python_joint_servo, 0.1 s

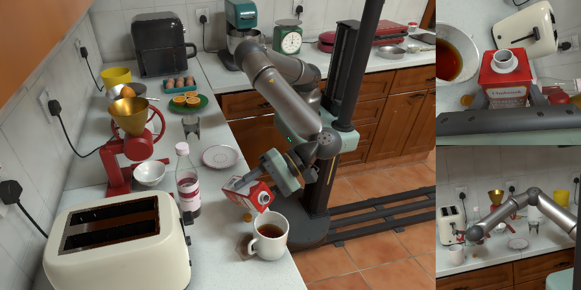R joints -23 60 70 96 -119 93 -138, 456 513 127, 88 5 -47, 47 -25 85, 54. Torso joints 514. Camera 610 975 635, -15 -79 -59, -97 22 -5
arm.servo_j([-0.402, 1.050, 1.215, 1.681, -2.081, 1.616, -2.417])
arm.gripper.move(0.054)
torso.move(0.514)

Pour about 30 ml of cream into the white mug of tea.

arm.servo_j([-0.441, 1.042, 1.174, 1.656, -2.078, 1.643, -2.471])
arm.gripper.move(0.052)
